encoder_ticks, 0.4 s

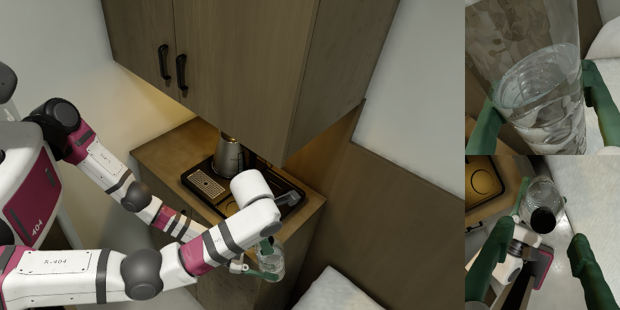R joints 76 7 47 -157 102 -165, 610 -17 304, 24 19 -95, 12 -98 -17, 60. L joints 38 -8 30 -159 -25 -35, 661 19 124, 99 -11 -3, -11 -97 -22, 75. Torso joints 929. Camera 501 -459 961, 4 74 -67, 100 -1 5
2918,2128,2577,262,3212,173,60,2476,1962,2386,243,1769,1652,75,929

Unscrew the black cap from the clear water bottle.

2914,2128,2589,262,3218,176,60,2471,1960,2398,245,1773,1645,71,929
